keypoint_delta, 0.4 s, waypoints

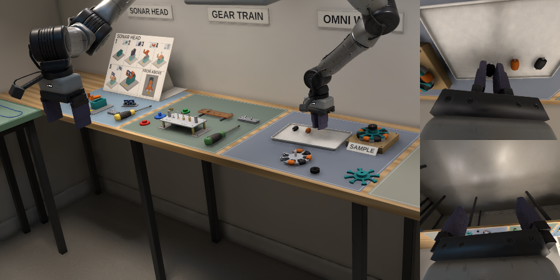R -371 396 1135, 0 100 0, -79 0 62, 94. L 310 732 1747, 1 100 -3, -63 3 78, 17. Base. Camera 1600, -4 39 92, 99 11 0

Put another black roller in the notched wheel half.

R500500500 L396478444532498439510481440 B500500500
